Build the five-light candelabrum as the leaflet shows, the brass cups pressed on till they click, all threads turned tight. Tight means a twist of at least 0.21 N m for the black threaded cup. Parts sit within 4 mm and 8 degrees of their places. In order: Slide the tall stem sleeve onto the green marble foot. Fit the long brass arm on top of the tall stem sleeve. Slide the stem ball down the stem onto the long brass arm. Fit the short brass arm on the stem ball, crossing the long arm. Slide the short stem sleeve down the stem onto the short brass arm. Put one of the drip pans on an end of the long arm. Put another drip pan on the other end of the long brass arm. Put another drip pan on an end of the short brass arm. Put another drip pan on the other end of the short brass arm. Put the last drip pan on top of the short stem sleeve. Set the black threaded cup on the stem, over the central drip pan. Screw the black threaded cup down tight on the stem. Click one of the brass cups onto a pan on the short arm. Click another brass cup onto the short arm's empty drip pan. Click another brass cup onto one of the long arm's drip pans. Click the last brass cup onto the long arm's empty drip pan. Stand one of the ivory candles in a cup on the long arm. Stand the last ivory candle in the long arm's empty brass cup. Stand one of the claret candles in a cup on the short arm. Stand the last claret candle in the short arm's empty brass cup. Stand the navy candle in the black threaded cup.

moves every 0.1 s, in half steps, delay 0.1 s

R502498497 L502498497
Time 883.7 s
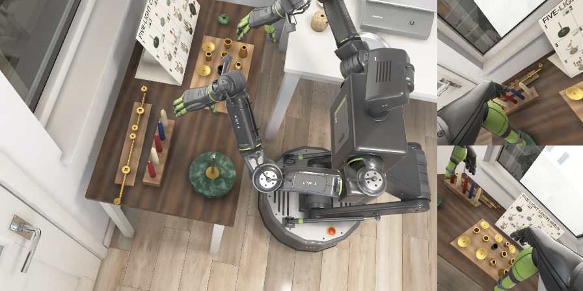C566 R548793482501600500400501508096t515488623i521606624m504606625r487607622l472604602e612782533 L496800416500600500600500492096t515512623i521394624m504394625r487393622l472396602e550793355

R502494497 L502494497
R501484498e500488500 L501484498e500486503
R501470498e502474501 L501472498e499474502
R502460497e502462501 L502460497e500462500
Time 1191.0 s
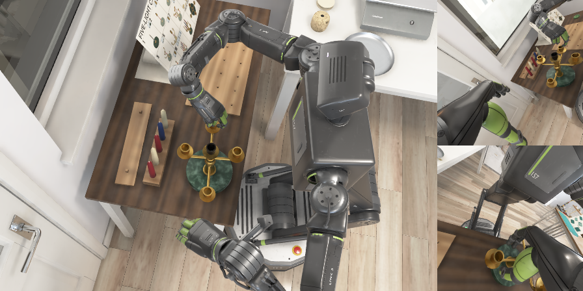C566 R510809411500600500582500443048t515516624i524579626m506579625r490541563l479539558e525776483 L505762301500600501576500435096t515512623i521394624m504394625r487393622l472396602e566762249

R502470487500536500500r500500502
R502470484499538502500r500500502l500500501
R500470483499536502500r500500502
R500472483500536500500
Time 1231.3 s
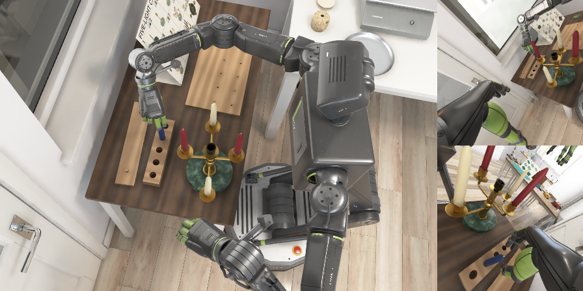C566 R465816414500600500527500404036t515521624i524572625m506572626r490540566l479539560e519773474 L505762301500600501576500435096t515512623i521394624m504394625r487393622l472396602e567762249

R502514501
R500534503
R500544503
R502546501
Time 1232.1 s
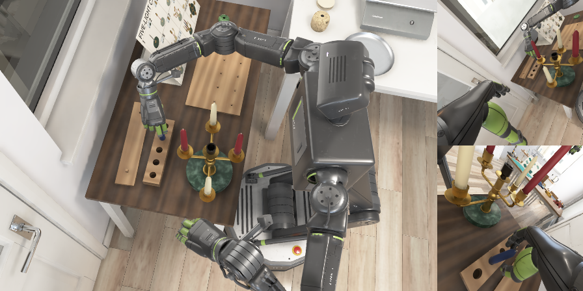C566 R464831414500600500527500404036t515521624i524572625m506572626r490540566l479539560e519780472 L505762301500600501576500435096t515512623i521394624m504394625r487393622l472396602e567762249

hold
R503498502
Rt500506500i500494500m500493500
Rt500512500i500488500m500487500
Rt500511500i500488500m500487500
Rt500509500i499494500m500494499
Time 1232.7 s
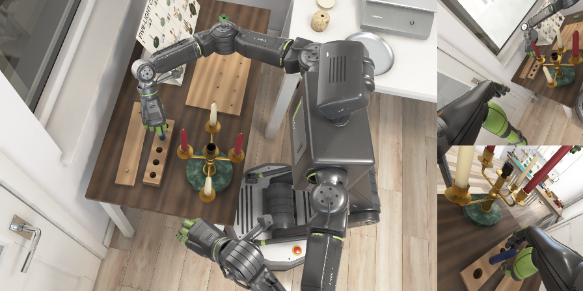C566 R464831414500600500527500404019t515529624i524564626m506563626r490540566l479539560e519780472 L505762301500600501576500435096t515512623i521394624m504394625r487393622l472396602e567762249

Rt500503500i499495500m500497499
Rt500502499i499498499m500497499l500501499
Rt501507497i499495498m500495498r500500497l500501498
Rt502513495i499494497m499493497l501500497
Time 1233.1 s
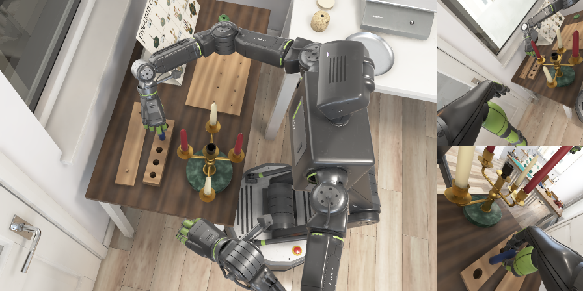C566 R464831414500600500527500404013t515532625i524560626m506559625r490540566l479539559e519780472 L505762301500600501576500435096t515512623i521394624m504394625r487393622l472396602e567762249

R502494501i499494498r500500497l501500497
R502472501t501513496i499493498r500500497e498482503
R506446502m500494498r500500497l501500498
R522424501i499492498r500500497l500500498
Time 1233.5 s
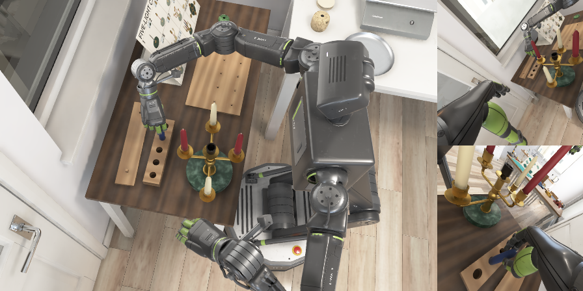C566 R464827414500600500527500404010t515533624i524560625m506558625r490540562l479539556e519777473 L505762301500600501576500435096t515512623i521394624m504394625r487393622l472396602e567762249

R540412502r500500497l500500498
R555410503
R560412502r500501497l500501498e520466537
R561414495e516464529
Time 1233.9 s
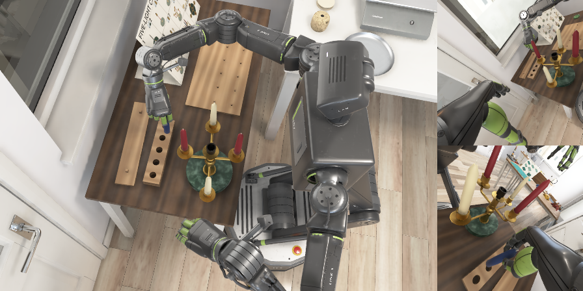C566 R473809414499600500527500404010t515533624i524560626m506557625r491540559l479539554e523770481 L505762301500600501576500435096t515512623i521394624m504394625r487393622l472396602e567762249

R559416484e510464520 Le496504502
R555418469r499501499l500501499e501466506
R551418458e490464490
R548420451e487462483
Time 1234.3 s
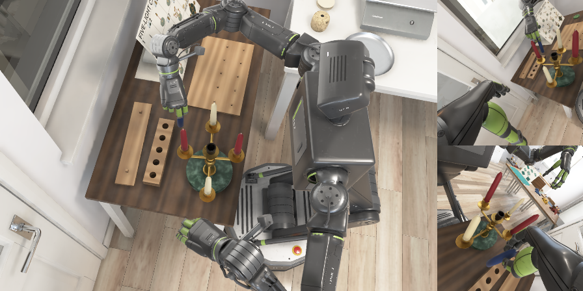C566 R484793410499600500527500404010t515533624i524560626m506557625r490541557l479541552e524764484 L505762302500600501576500434096t515512623i521394624m504394625r487393622l472396602e567762249

R548422448t500512496r500501499l500501499
R546422447
R549426447
R555446442
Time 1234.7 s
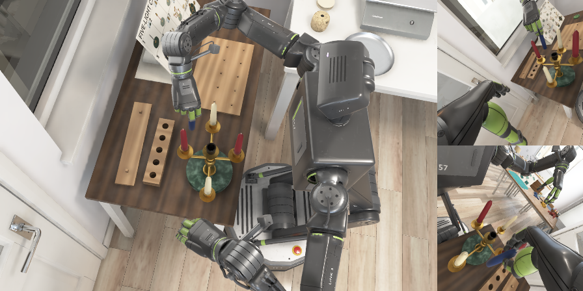C566 R496773397500600500527500404010t515533624i524559626m506557625r490542556l478542551e520753477 L505762301500600501576500435096t515512623i521394624m504394625r487393622l472396602e566762249

R560470435
R554492443e487484473
R541504458e491490481
R523504479
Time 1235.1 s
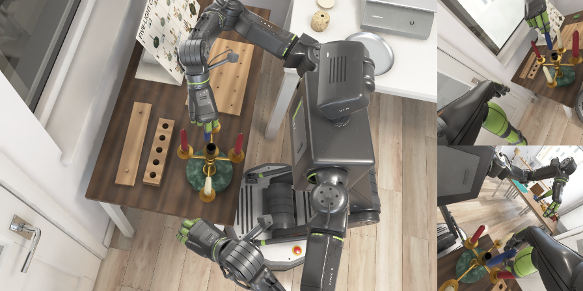C566 R507768384500600501527501404010t515533624i524559625m506557625r490543556l478542551e517749471 L505762301500600501576500435096t515512623i521394624m504394625r487393622l472396602e566762249

hold
hold
hold
hold
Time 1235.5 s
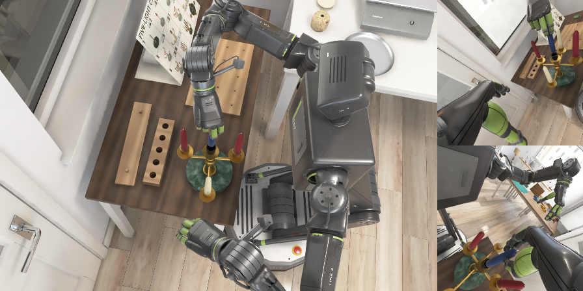C566 R509769382500600500527500404010t515533624i524559625m506557625r490543556l478542551e517749471 L505762302500600501576500435096t515512623i521394624m504394625r487393622l472396602e566762249

hold
hold
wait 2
R500510503497500498500
R499520504492500497500
